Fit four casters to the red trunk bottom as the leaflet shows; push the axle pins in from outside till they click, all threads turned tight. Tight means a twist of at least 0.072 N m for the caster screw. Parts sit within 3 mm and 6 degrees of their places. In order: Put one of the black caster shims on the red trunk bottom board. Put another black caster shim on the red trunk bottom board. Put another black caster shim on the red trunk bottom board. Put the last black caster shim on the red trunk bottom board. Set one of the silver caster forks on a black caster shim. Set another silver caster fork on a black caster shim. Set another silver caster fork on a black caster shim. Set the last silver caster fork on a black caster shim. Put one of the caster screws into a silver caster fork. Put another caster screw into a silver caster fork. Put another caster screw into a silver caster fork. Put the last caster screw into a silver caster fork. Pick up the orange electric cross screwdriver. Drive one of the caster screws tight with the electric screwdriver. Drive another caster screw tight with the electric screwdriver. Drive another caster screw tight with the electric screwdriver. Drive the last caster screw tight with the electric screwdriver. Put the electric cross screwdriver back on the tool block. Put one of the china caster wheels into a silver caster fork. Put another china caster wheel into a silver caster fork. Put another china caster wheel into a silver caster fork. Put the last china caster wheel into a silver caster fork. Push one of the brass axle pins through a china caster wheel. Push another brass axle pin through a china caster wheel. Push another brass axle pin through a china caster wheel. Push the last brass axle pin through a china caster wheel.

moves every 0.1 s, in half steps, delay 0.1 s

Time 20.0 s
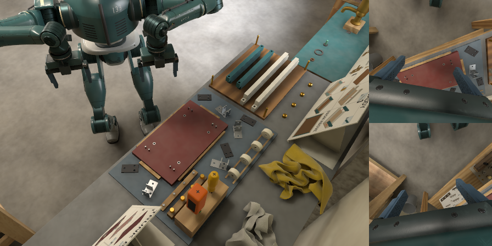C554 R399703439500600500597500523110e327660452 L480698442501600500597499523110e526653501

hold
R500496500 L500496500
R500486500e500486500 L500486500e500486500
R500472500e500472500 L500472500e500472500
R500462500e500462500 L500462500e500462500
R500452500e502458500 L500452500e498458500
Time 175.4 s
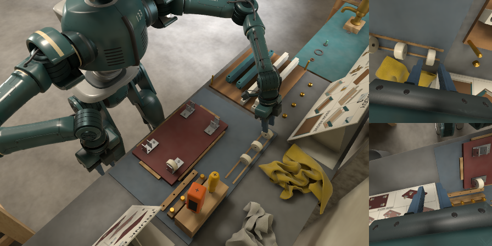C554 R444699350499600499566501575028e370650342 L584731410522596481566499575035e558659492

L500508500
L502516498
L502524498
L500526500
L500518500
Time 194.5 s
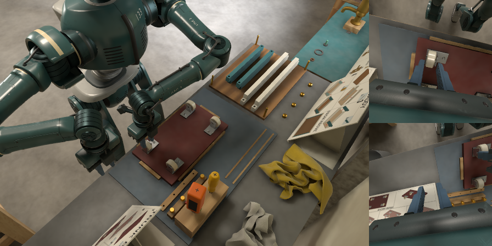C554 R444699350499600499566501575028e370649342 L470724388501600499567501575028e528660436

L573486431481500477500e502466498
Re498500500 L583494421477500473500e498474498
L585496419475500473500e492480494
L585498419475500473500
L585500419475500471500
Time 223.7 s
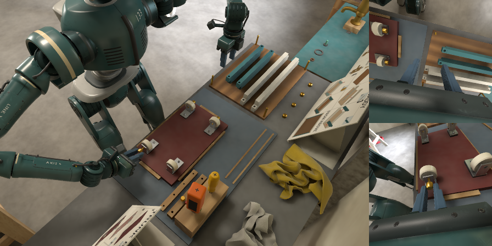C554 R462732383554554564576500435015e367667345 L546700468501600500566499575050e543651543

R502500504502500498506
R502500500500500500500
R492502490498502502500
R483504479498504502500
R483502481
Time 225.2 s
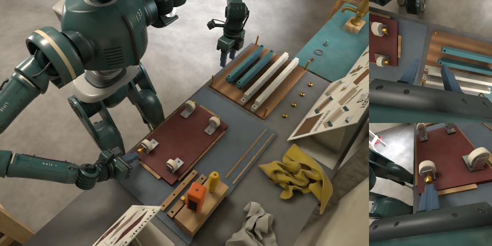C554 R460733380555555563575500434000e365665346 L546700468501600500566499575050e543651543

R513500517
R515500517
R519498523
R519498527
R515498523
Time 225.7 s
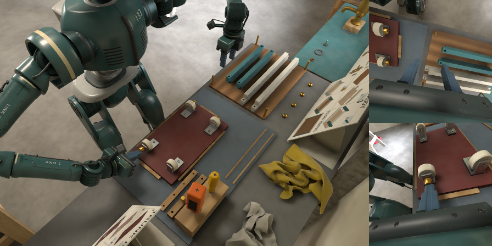C554 R463733383555555563575500434000e367667345 L546700468502600500566499575050e543651543

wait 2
R508498510
hold
R504498506
R498498498500498498528
R499486486492494500500
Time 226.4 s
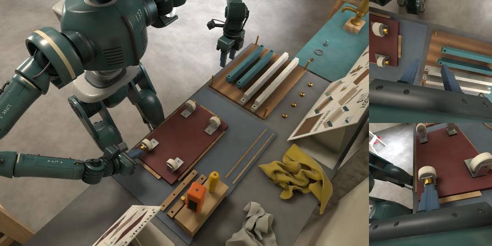C554 R463733384555555563575500434000e367667345 L546700468501600500566499575050e543651543

R503470472482490501500
R517474463466480503500e523486487
R534494457452470502500e549496476
R546504452444464504500
R548506448440464504500
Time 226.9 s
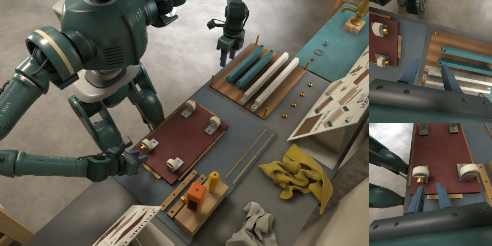C554 R467728376545570555584487448028e372665342 L546700468501600500566499575050e543651543

R548504446440466504500
R546502446440466504500
R546500446440464504500
R548500446440464504500
R550500446442464502500
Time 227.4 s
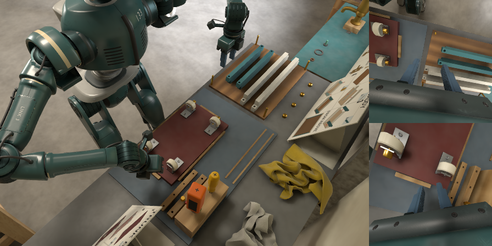C554 R480729361528594520596473492028e392665336 L546700468501600500566499575050e543651543

R550498446442464502500
R550496446442466504500
R552494446440466504500
R552494446440464502500
R552492448442466502500
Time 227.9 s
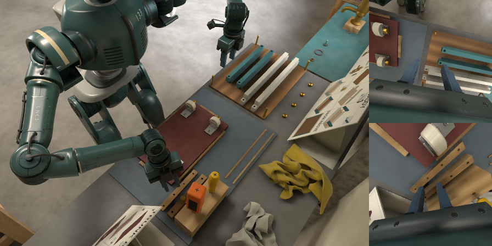C554 R494728346525594475592486538028e411664336 L546700468501600500566499575050e543651543

R535494465462476503500
R512498488486490501500
hold
hold
hold
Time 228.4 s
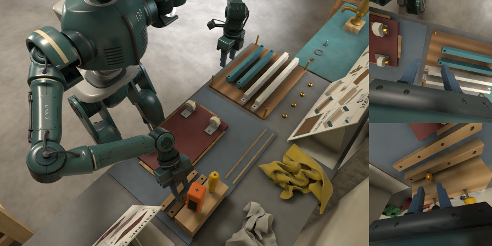C554 R501727339530584454583501556028e418663336 L546700468501600500566499575050e543651543

hold
hold
R500502502
hold
R500502500
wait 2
R500506500
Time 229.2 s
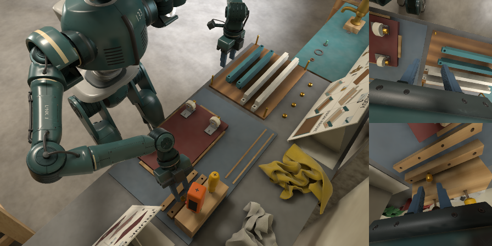C554 R501728339530584455583501555028e418663336 L546700468501600500566499575050e543651543

R502516498
R502524498498500500500e508504502
R502528500
R502518500
hold
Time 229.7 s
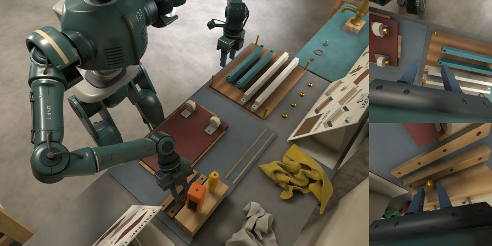C554 R501733338529584454583501555028e419665337 L546700468501600500566499575050e543651543

hold
R500500502500500500480
hold
hold
hold
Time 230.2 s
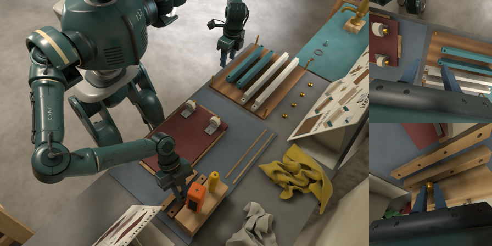C554 R501733339529584454583501555015e419665337 L546700468501600500566499575050e543651543

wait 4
R500500498
hold
R500498498
hold
hold
R500484500
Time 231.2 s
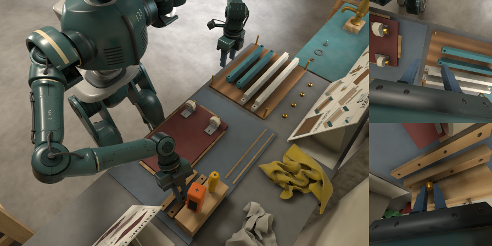C554 R501733338530584454583501555015e419665337 L546700468501600500566499575050e543651543

R500470500
R500464500
R496462502502500500500
R477452513510504496500
R459446522520508493500
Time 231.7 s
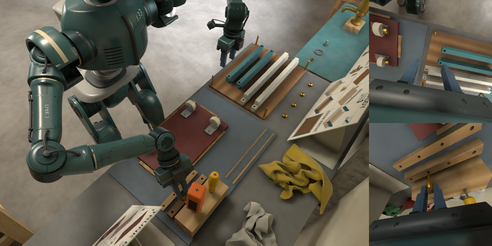C554 R501726339530584454583501555015e418662336 L546700468501600500566499575050e543651543

R457466528537514487500
R465488529551518482500
R471504529559522478500
R475508529563522476500
R475508527563522476500
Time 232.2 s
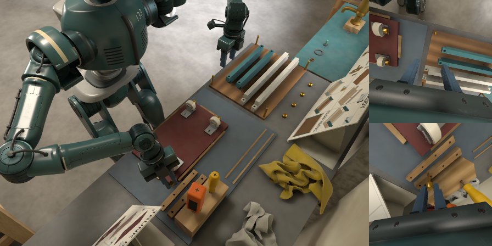C554 R491718346538591482588471538015e400660335 L546700468501600500566499575050e543651543

R477506525563522476500
R479506525563522476500
R479506523563524476500
R479506523563524476500
R479510521563522476500
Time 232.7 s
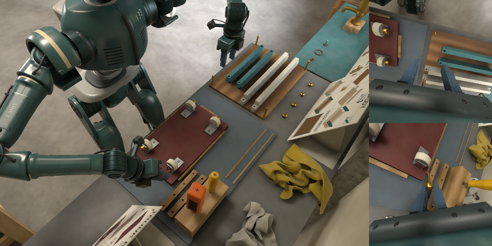C554 R485720353559578523581442491015e380663339 L546700468501600500566499575050e543651543

R481514517559520478500
R485522513553520480500
R496542506537514485500
R504558500518508493500e514538505
R506542500508502496500
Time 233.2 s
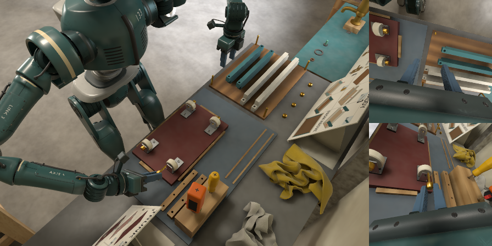C554 R481727357577548542564443448015e371670344 L546700468501600500566499575050e543651543

hold
L500500500
hold
hold
R502498502500500502500
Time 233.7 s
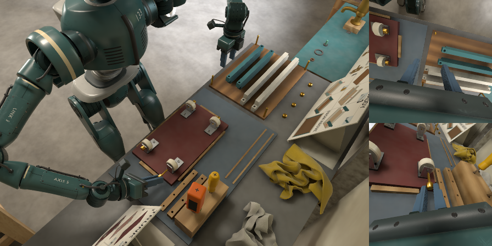C554 R482732357578545543562443446015e373673344 L546700468501600500566499575050e543651543

R504498506498500502500
R506498510
R508500512
R512500512
R513500515
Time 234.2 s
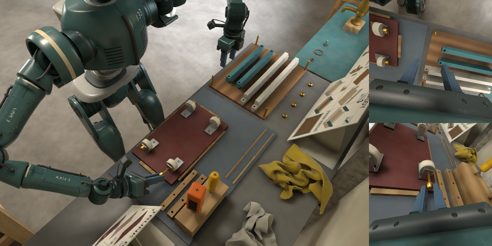C554 R483732359578546542563443446015e374673344 L546700468501600500566499575050e543651543

R513500515
R513498515
R511498514
hold
hold
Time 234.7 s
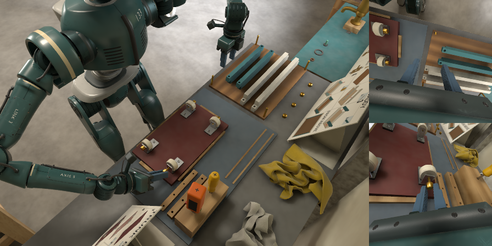C554 R486732362578547542563443446015e376674343 L546700468501600500566499575050e543651543

hold
R504498504500500500510
R504498504500500500506
hold
hold
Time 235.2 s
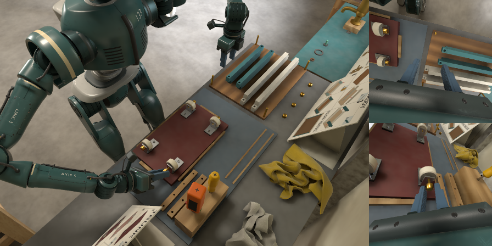C554 R486732363578547542563443446021e376674343 L546700468501600500566499575050e543651543

R496502498
R490504488502500500500
R485504477
R487502481
R492500490
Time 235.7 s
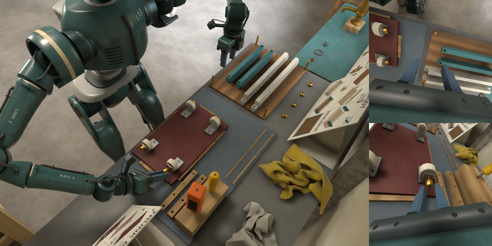C554 R485732360578546542563444446021e375674344 L546700468501600500566499575050e543651543

hold
hold
R500502502500500500479
hold
hold
